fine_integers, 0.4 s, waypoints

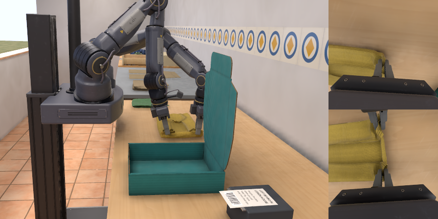R 363 -165 33, 26 5 -96, -1 -100 -5, 6. L 494 -167 32, -8 5 -100, -1 -100 -5, 7. Base. Camera 177 -1450 458, 13 96 -25, 99 -12 3
36275,-16516,3264,-30630,197,-4118,591,49429,-16722,3216,-30876,61,1314,684,0,0,0

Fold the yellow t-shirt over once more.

36210,-13051,6347,-31266,67,-4141,0,49473,-13367,6331,-31517,111,1358,703,-5,-8,-4
